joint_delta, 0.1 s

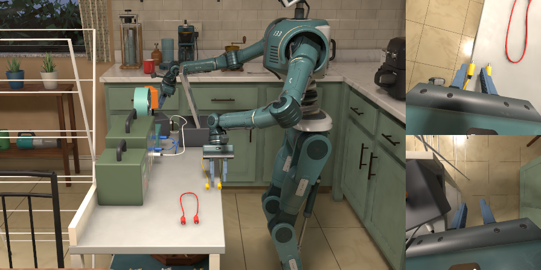R joints 55 40 -54 60 -130 64 3, 638 -392 910, 41 -10 -91, 17 -97 18, 30. L joints 30 57 -62 106 -145 96 138, 361 382 835, 0 47 -88, 100 1 0, 32. Torso joints 487. Base. Camera 417 1870 1494, 0 -95 -31, -100 0 0

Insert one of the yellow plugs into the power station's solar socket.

L497496498493495494501500 B500500500
